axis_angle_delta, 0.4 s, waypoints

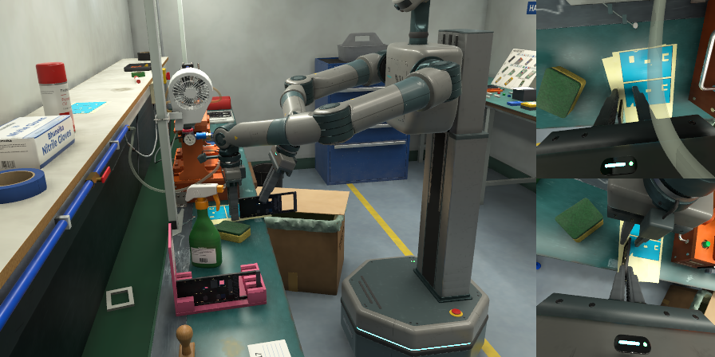R 636 236 66, 42 -11 -90, 6 -99 15, 5. L 732 228 13, -1 -1 -100, 8 -100 1, 34. Base. Camera 784 1658 632, -11 -94 -33, -99 13 -3

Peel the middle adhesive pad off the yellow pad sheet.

right position: 0.3 0.2 -0.1; rotation: -0.21 0.07 -0.97 2.6; gripper: 0.0
left position: -0.1 -0.2 -1.2; rotation: -0.50 0.85 -0.13 0.9; gripper: 3.4
base: 0.0 0.0 0.0
